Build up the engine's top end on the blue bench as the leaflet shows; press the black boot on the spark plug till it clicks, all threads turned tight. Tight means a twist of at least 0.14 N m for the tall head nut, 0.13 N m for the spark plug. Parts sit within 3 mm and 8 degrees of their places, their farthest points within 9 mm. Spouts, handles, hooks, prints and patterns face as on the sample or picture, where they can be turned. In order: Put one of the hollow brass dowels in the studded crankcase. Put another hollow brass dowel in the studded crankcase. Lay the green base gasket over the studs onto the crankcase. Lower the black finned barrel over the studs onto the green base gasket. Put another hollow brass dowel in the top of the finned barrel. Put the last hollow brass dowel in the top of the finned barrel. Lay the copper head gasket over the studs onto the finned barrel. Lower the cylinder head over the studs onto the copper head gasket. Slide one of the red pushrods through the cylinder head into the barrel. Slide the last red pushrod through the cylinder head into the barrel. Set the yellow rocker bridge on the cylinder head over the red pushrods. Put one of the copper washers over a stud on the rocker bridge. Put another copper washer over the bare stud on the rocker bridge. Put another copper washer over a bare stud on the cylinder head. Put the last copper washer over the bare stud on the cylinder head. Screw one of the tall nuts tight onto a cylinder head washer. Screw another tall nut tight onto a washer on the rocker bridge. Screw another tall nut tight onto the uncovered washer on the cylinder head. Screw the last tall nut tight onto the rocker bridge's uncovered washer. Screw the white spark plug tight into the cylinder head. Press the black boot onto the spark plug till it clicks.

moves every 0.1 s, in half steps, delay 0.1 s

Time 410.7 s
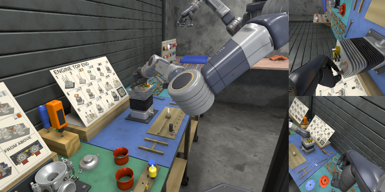C522 R569494540499598482400500508012t517528606i518566608m507544574r490541566l479539559e645495522 L483563455423561519476500403000t515463623i516442625m507457569r490459562l479461556e530533344

hold
Lm500500497r500499497l500500498
L503498499500502500500
L504500497500516500500m500500497l500500498
L504500495500530500500m500499498r499499498
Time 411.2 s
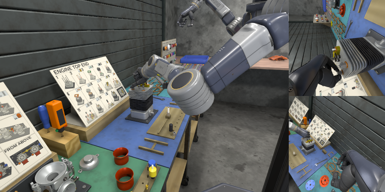C522 R569494540499598482400500508012t517528606i518566608m507544574r490541566l479539559e645495522 L483563455424561521474500403000t515464623i516443625m507456565r491459558l479460553e530533344

L503500495500532500500
L504500495498528499500m500499499r499499499l500499499
L503500493498524499500e463410498
L503500493498520499500e478436500
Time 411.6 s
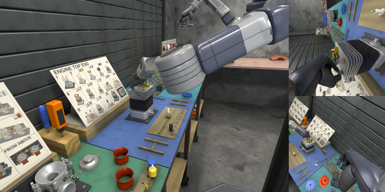C522 R568493540499598482400500508012t517528606i518566608m507544574r490541566l479539559e644495522 L483563455430561537453500412000t515463623i516442625m507455563r490458556l479459552e521517339

L503500495500518500500e491472500
L503500495500518500500
L503498495500520500500
L503500495500526500500
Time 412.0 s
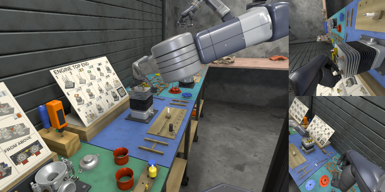C522 R569494540499598482400500508012t517528606i518566608m507544574r490541566l479539559e645495522 L483563455436561546442499419000t515463623i516442625m507455563r490458556l478459551e519510339

L501500494500534500500e519548511
L502500492500538500500
L502500492500538500500
L502500492500538500500t505463479i509541473r500499499
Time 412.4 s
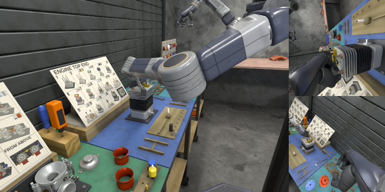C522 R568494540499598482400500508012t517528606i518566608m507544574r490541566l479539559e645495522 L482563454449561561423500436000t516462623i516441626m507455563r490458556l478459551e523521340

L502500492498538499500
L502500492498538499500
L502498492500536500500
L505498494500522500500
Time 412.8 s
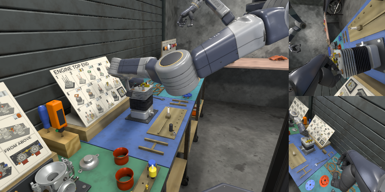C522 R568494540499598482400500508012t517528606i518566608m507544574r490541566l479539559e645495522 L482563454468561572409500459000t516462623i516441626m507455563r490457556l478459551e522521349

hold
hold
hold
L504498497500500500500
hold
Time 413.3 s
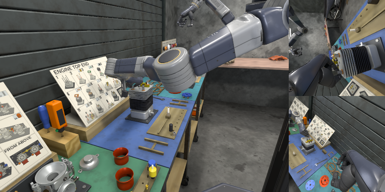C522 R568494540499598482400500508012t517528606i518566608m507544574r490541566l479539559e645495522 L482563454472561574407500464000t516462623i516441626m507455563r490457556l478459551e521520352

L504498495
hold
L502498496500500500500
Lt503464480i509542472
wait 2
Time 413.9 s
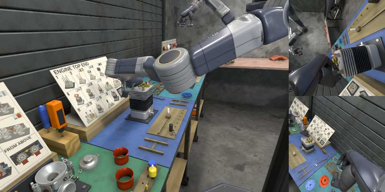C522 R569494540499598482400500508012t517528606i518566608m507544574r490541566l479539559e645495522 L482563455471560574407501463000t517462623i516441626m507455563r490457556l478459551e521520353

L502498496500500500500
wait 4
L504498497500502500500t501479491i505526488
L506498496497504501500t500498499i500503499
L507498495497506501500t500501500i500498500
Lt500502500i500497500
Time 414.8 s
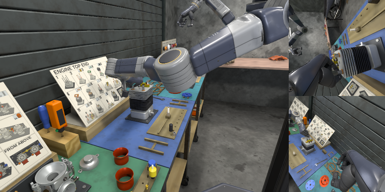C522 R569494540499598482400500508012t517528606i518566608m507544574r490541566l479539559e645495522 L482563455471561574407500464000t517463623i516441626m507455563r490457556l478459551e521520353

Lt501502500i500496500
Lt500504500i499496500m500500502r500501502l500501502
Lt500504500m500502504r500502504
Lt499504501i500499500m500501507l500502505
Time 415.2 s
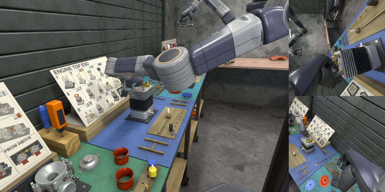C522 R569493540499598482400500508012t517528606i518566608m507544574r490541566l479539559e645495522 L483563454473561574406500466007t517467624i515436626m507455563r490457556l478459551e521520353

Lt499502501m499501504r500501506
L501498498
Lm500500502r500500504l501500502
L501498498m500500502r500500502l501500502
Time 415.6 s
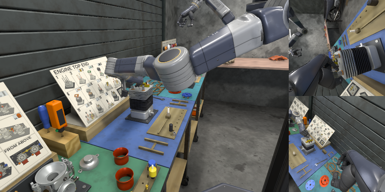C522 R569494540499598482400500508012t517528606i518566608m507544574r490541566l479539559e645495522 L483563454473561574406500466010t516471625i515435626m506457569r490459562l478461556e521520353

Lm500500502r500500502
L501498498m500500502r500500502l500500502
Lm500500502
Lm500500502
Lm500500502
Lm500500502
hold
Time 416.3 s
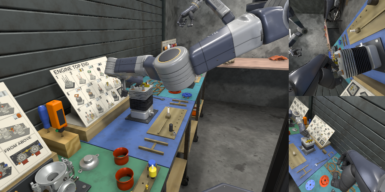C522 R569494540499598482400500508012t517528606i518566608m507544574r490541566l479539559e645495522 L483563455473561574406500466010t516471625i515435626m507457573r490459566l478461559e521520354

L502498496500496500500
L504498497500490500500
L504500497500482500500
L505500498500472500500
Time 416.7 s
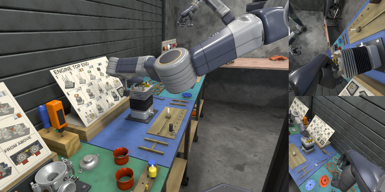C522 R569494540499598482400500508012t517528606i518566608m507544574r490541566l479539559e645495522 L483563455469561572408500460010t516471625i515435626m507457574r490459566l478461559e522520352

L505500498500466500500
L504498500500466500500e506504465
L506498501500466500500
L504498500500466500500
